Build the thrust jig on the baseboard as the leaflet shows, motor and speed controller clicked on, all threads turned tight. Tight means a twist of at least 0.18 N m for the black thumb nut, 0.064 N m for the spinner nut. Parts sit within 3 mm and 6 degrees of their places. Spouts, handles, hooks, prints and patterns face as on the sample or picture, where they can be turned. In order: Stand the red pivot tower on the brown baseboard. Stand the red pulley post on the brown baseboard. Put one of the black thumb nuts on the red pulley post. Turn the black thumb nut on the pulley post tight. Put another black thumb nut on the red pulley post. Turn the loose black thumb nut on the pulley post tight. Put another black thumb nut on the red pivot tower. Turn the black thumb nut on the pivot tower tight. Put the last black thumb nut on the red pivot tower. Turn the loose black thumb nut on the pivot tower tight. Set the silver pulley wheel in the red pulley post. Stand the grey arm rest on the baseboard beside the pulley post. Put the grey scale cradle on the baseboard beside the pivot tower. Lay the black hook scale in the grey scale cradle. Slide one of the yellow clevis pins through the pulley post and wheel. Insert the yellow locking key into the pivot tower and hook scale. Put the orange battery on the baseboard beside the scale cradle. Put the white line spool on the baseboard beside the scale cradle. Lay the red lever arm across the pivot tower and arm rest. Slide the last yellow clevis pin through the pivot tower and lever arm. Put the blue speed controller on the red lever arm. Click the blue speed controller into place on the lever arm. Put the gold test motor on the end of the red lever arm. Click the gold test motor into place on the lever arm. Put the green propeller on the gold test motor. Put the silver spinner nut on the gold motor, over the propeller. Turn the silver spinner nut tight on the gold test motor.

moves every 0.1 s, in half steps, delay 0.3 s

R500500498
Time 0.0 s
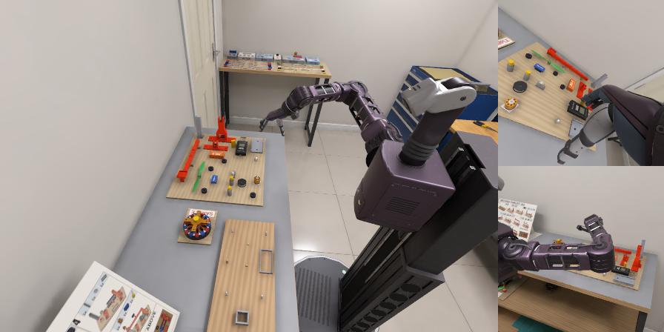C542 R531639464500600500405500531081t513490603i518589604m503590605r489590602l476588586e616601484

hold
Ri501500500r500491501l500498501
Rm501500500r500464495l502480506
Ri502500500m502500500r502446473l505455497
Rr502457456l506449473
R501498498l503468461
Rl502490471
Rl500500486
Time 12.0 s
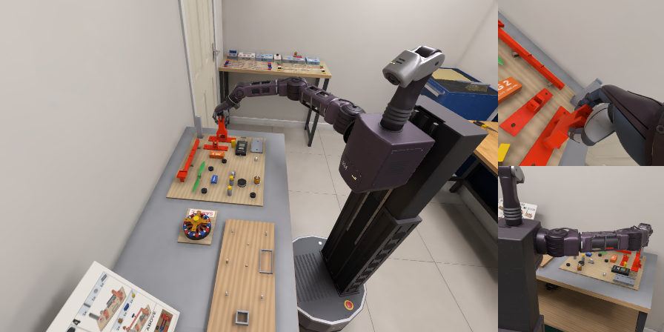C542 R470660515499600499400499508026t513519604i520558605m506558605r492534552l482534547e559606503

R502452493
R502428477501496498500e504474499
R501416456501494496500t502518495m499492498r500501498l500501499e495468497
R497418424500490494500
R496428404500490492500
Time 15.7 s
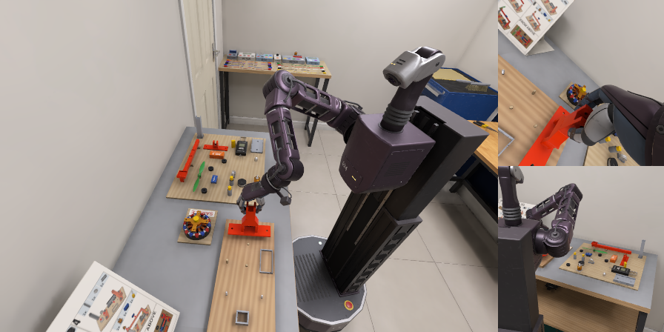C542 R508651365499600499400499506026t513519604i520558605m505558605r492535548l482535543e528573424

hold
R502498501
hold
hold
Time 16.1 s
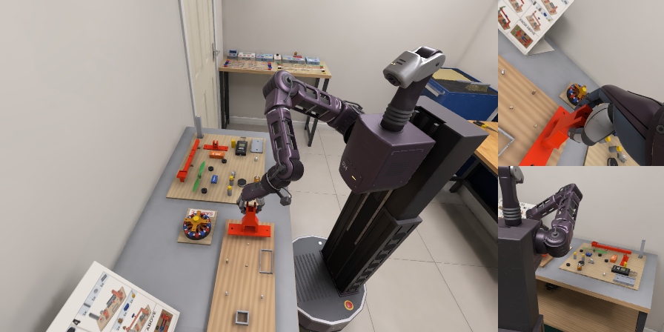C542 R508651365499600499400499506026t513519604i520558605m505558605r492535548l482535543e528574424

hold
hold
hold
hold
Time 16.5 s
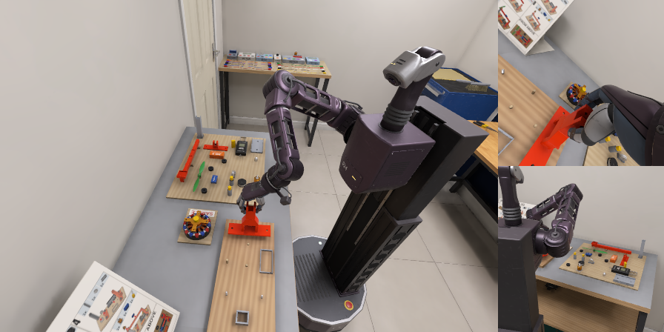C542 R508651365499600499400499506026t513519604i520558605m505558605r492535548l482535543e528574424

R504504501502504501500t503518495r500501499
R506508500505506503500
R506508499
R504506499
R502506500
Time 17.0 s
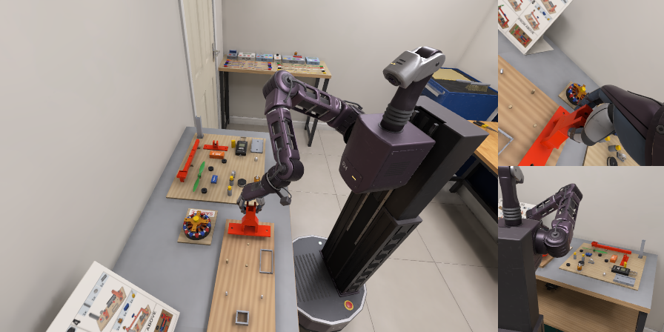C542 R508651366499600500400499507026t513519604i520558605m505558605r492535547l482535543e528574424

R502506501
R502508500
R502510500
hold
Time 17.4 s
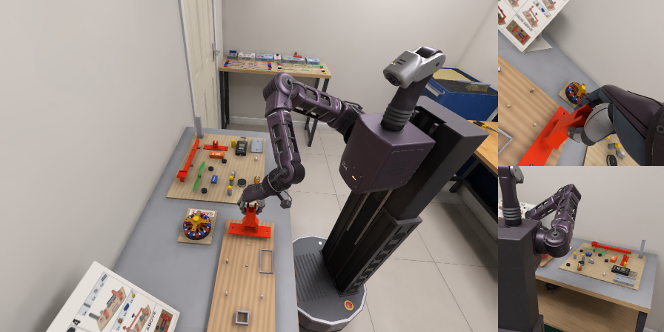C542 R508652366498600501400498508026t514519604i520558605m505558605r492536547l482535543e528574422

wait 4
R502506500
R502502500t501517496m500492497
R502502501
hold
R500502502
R498502499
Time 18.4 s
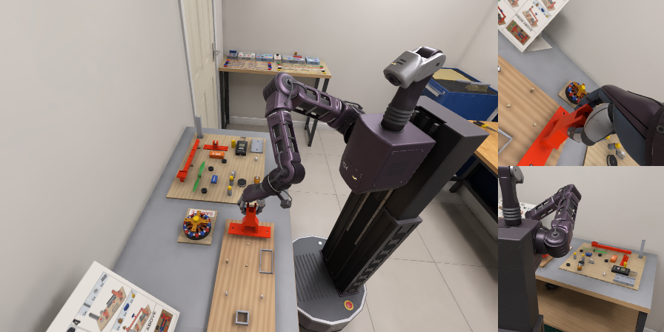C542 R508652366498600501400497508026t514520604i520558605m505558605r492536547l482535543e528575422

R499502496
R500502494
R505502495
R507502496
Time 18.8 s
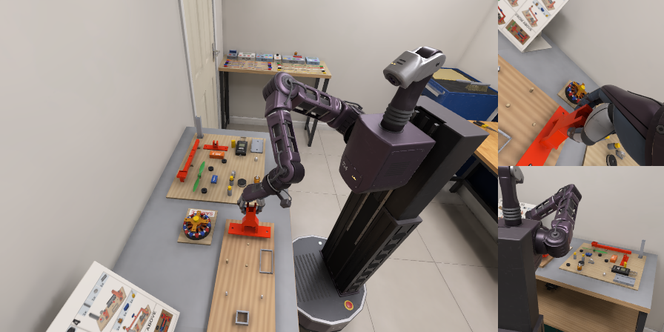C542 R508652366498600501400498508026t514519604i520558605m506558605r492536547l482535543e528575422

R508502500
R509502502
R505502505
R503502503
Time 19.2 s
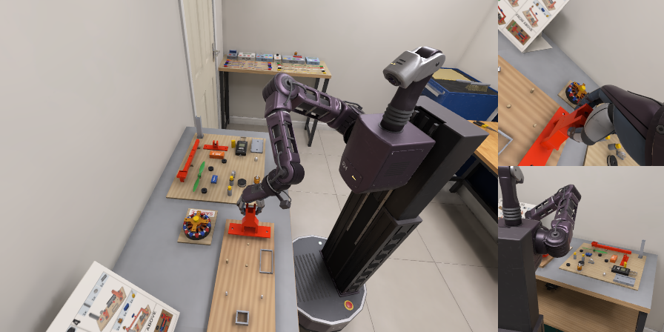C542 R508653365498600501400498508026t514520604i520558606m506558605r492536547l482535543e528575422

hold
R503502497
R503506495t500516496i498489497m499490497
R503508497
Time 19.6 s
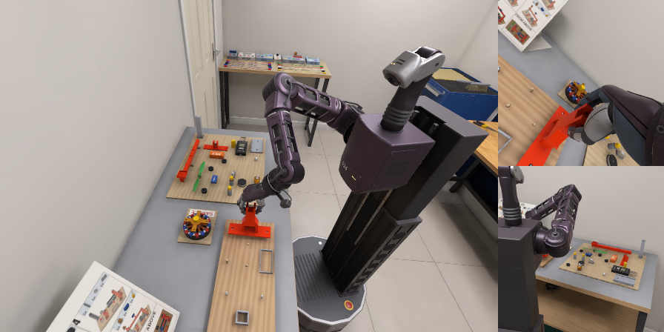C542 R508652366498600501400498508026t514521604i520559606m506559605r492536547l482535543e527575422

R504508499
hold
hold
R506496499502498501500e508486492
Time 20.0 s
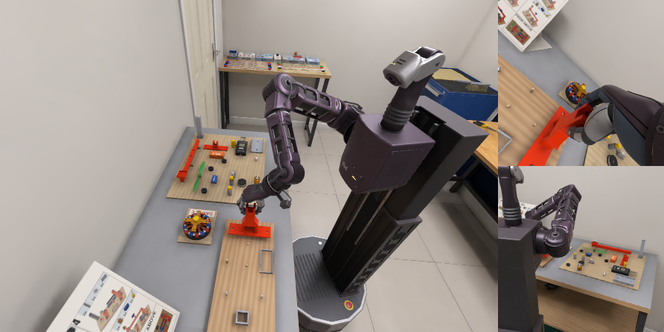C542 R508653366498600501400498508026t513521604i520559606m505559605r492536547l482535543e527575422

R508486498503496505500e516474488
R508486498503496505500e514478490
Re506488499
hold
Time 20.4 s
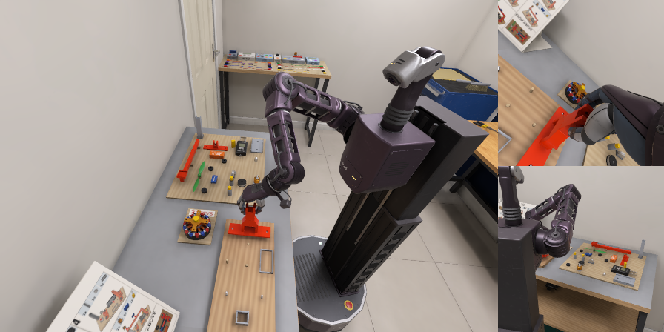C542 R508652366497600501400497508026t513520604i519559605m505559606r492536547l482535543e528574422

hold
hold
hold
hold
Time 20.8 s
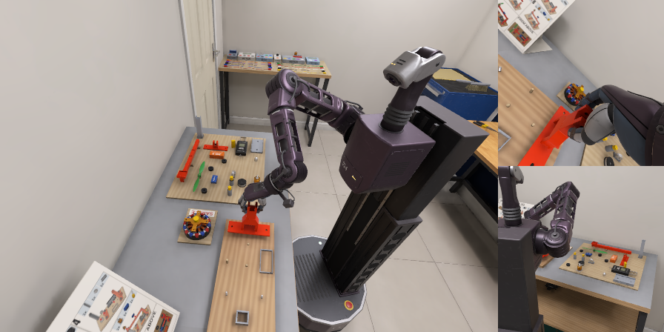C542 R509651366495600502400495506026t513519605i519558605m505558605r492536547l482535543e530571420

hold
hold
R500502498499500496500
R499504496499500494500
R500506498499500494500
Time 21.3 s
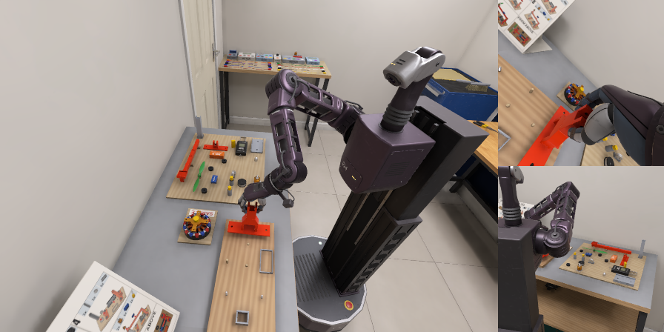C542 R509651366495600502400495506026t513519605i519558605m505558605r492536547l482535543e529571420

R501506498
R502504500
R502504500
R502504500
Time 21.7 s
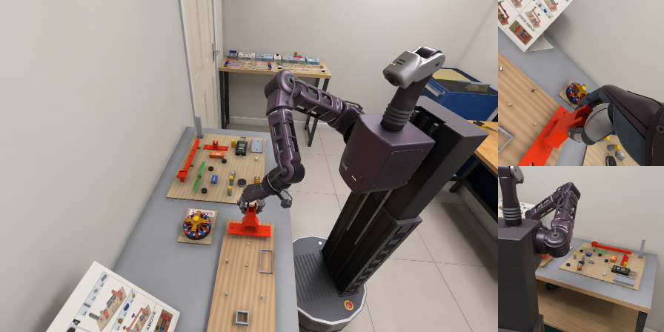C542 R508652366499600501400499506026t513519605i519558605m505558605r492536547l482535543e529572421

R502504500
hold
hold
R504500499
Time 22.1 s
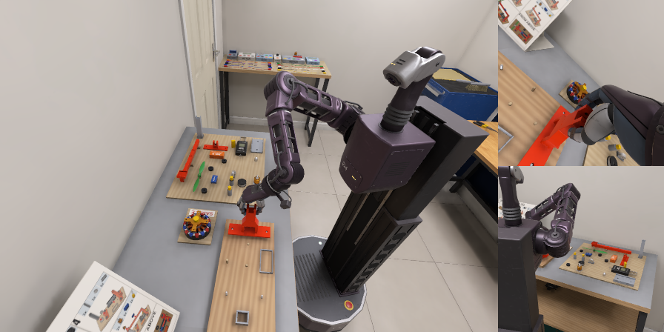C542 R508653366499600501400499506026t513519605i519558605m505558605r492536547l482535543e528573421

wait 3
R502504500t502527490i499486496m500487494
R502508500t503534485i498482494m500483492
R501512498t503535485
R501512498t503535484i498480493m498481492
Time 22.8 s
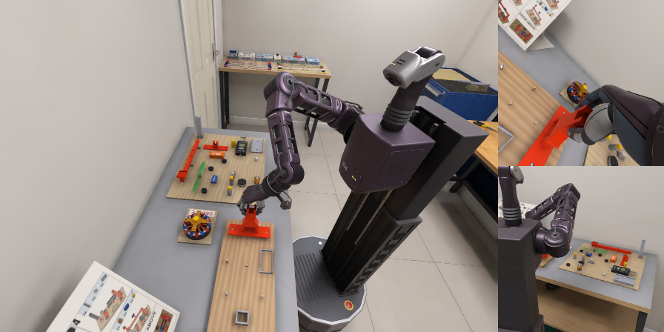C542 R508654366499600501400498506026t513520605i519558605m505558605r492536547l482535543e528574421

R502510500
R502510500
R502512500
R502514500
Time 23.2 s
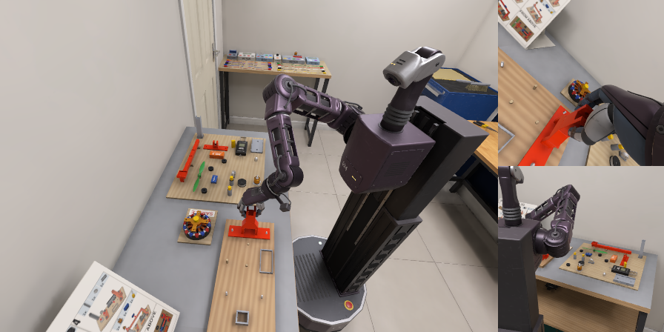C542 R508656365499600502400499506025t512521604i520558605m505558605r492536547l482535543e528575420

R502518500
R502524500
R502524500
hold
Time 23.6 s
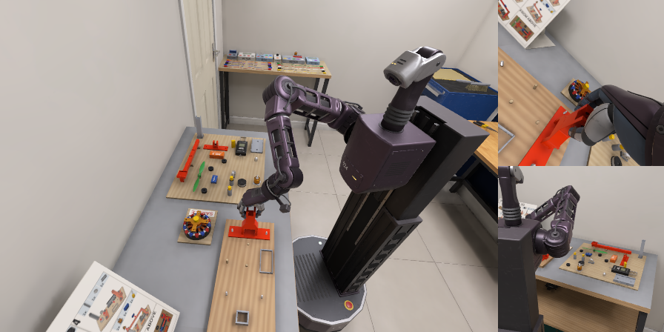C542 R508657365498600501400498506025t512521604i520558605m504558605r492536547l482535543e527576420

R502516500
R502510500
R502504500
R502500500e503494497
hold
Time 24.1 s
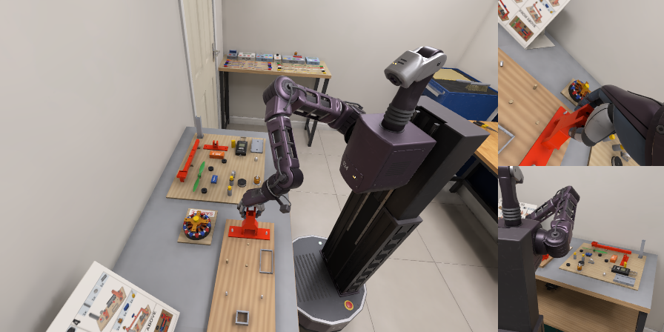C542 R508657365498600501400497506025t512520604i520558605m504558605r492536547l482535543e527577420

hold
hold
hold
hold
